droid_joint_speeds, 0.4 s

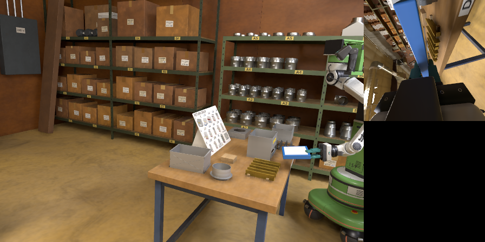R joints -89 73 129 70 -43 40 63, 788 320 108, 96 -25 -15, -14 7 -99, 22. Torso joints 471. Base. Camera 1925 1472 604, -30 -93 -22, -95 29 4

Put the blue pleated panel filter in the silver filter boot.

[0.04, -0.35, 0.00, -0.19, 0.48, 0.49, -0.11, 1.00, -0.002, 0.000, 0.000, 0.000]
